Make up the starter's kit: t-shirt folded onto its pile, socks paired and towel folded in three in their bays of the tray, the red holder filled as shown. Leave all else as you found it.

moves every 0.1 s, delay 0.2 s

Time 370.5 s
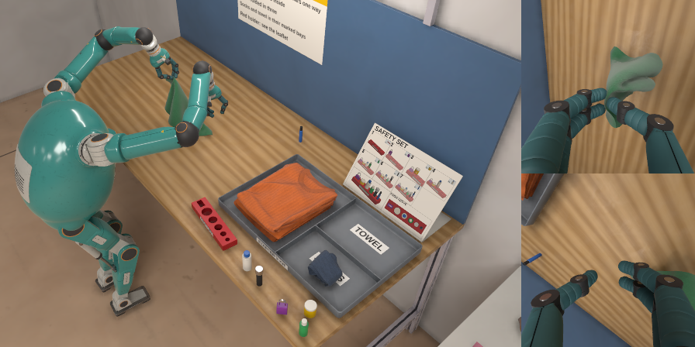C543 R455804681517597516402518498027t500477646i512521647m488522647e435772601 L403790728535592517429538441000t500507642i512490646m488489646e327762761

R496512506498505503500m500501500 L490508505500499501500
R496512506498505503500t500499500i500501500m500501500 L491508505499499501500
R496512506498505503500 L491508506
R495512506498505503500t500499500i500501500m500501500e500501508 L490508506499500501500
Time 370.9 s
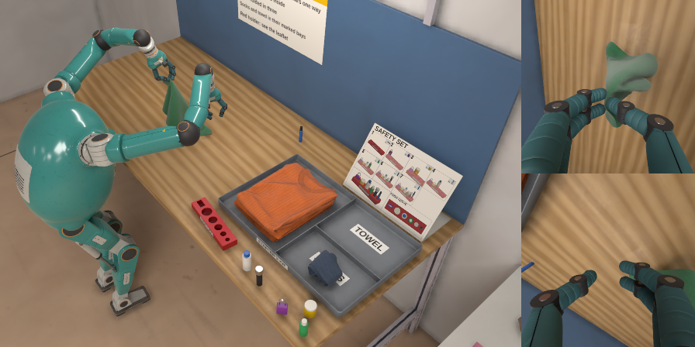C543 R453809683513598513401512505029t500476646i512522647m488523647e435774604 L398794730533593517429536440000t500507642i512490646m488489646e323764764

R495512507498505503500 L490507506499499501500
R494511508499505502500t500499500i500501500m500501500 L491507505
R494512509498504502500 L491508506500499501500
R494512509498504503500t500499500i500501500m500501500 L491508506500500502500
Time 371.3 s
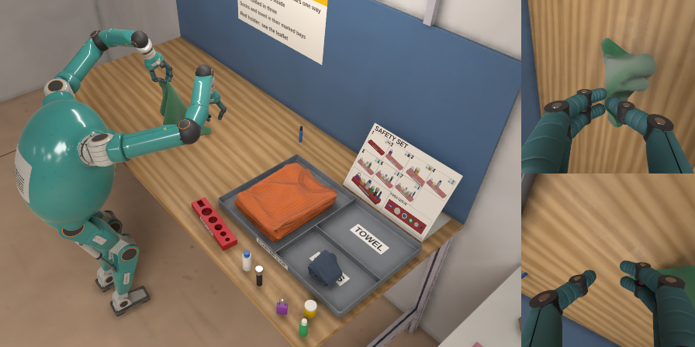C543 R451814686510599509401508513031t500476646i512523647m488523647e435775608 L394797733532593515429535438000t500507642i512490646m488489646e319766767

R493512510498505503500 L490508506499500502500
R492512510498505502500t500499500i500501500m500501500 L490508506499499501500
R492512511498505502500 L491507506499499501500
R492512512498505503500t500499500m500501500 L491507507
